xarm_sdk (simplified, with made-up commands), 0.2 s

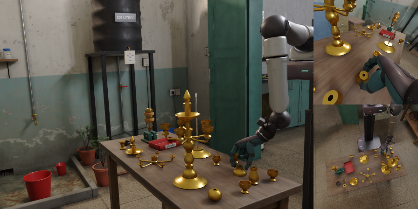R 525 127 37, 38 18 -91, 43 -91 0, 38, tips 15 21 124, 24 73 125, 6 74 125, -10 40 66, -21 39 60. Base. Camera 1190 1016 462, -34 -93 -15, -94 35 -5
arm.set_servo_cartesian([525.0, 126.6, 36.9, 179.9, -24.6, 25.2])
arm.set_gripper_position(332)
arm.move_thumb(15.1, 21.2, 124.4)
arm.move_index(23.5, 73.5, 125.5)
arm.move_middle(6.1, 74.0, 125.3)
arm.move_ring(-9.8, 40.1, 65.7)
arm.move_little(-20.8, 39.2, 59.6)
base.move(0.0, 0.0, 0.0)

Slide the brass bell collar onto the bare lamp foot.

arm.set_servo_cartesian([526.1, 127.1, 35.7, 180.0, -24.6, 25.2])
arm.set_gripper_position(307)
arm.move_thumb(15.1, 23.7, 124.7)
arm.move_index(23.5, 70.1, 125.5)
arm.move_middle(6.1, 70.7, 125.3)
arm.move_ring(-9.8, 40.1, 65.4)
arm.move_little(-21.3, 39.3, 59.7)
